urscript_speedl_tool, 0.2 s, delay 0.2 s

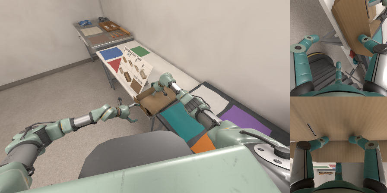R 89 675 592, -25 91 33, -97 -21 -15, 60, tips 0 -37 146, 33 19 146, -33 19 146. L -83 633 349, 54 73 43, 57 -69 45, 109, tips 0 63 147, 54 -31 147, -54 -31 147. Base. Head -10 52. Camera 1501, 0 79 61, 100 0 0

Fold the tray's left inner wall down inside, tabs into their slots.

speedl(in_tool([0.019, -0.012, -0.018, 0.09, 0.13, -0.01]), a=5) # right
rq_move(192) # right
set_thumb([0.000, 0.050, -0.015]) # right
set_index([-0.065, -0.037, -0.025]) # right
set_middle([0.068, -0.037, -0.025]) # right
speedl(in_tool([-0.003, 0.000, -0.002, 0.00, 0.00, 0.00]), a=5) # left
rq_move(58) # left
set_thumb([0.000, 0.000, 0.000]) # left
set_index([0.000, 0.000, 0.000]) # left
set_middle([0.000, 0.000, 0.000]) # left
set_base([0.000, 0.000, 0.00])
set_head([0.00, 0.00])
